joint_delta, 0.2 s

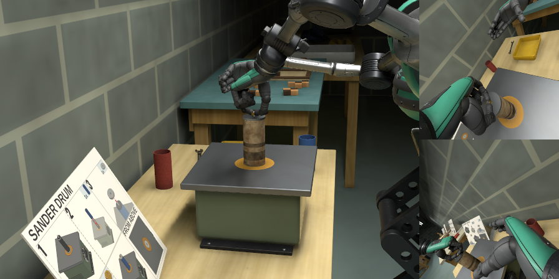R joints 33 54 -18 85 133 -64 9, 522 -228 336, -26 95 -18, 96 27 -1, 96, tips 15 -12 123, 21 106 124, 4 106 125, -13 107 122, -28 104 102. L joints 130 34 -121 119 77 -45 61, 455 9 287, -2 0 -100, -85 52 1, 1, tips 17 -36 105, 18 -58 108, 6 -45 63, -10 -43 56, -22 -42 51. Torso joints 265. Base. Camera 237 1272 633, 24 -92 -30, -97 -24 -4

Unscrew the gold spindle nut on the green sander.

R499501500501500501500500t500500500i500500500m500500500r500500500l500500500 L496429526505446319820499t501494497i502510495m500500500r500500500l500500500 B500500500
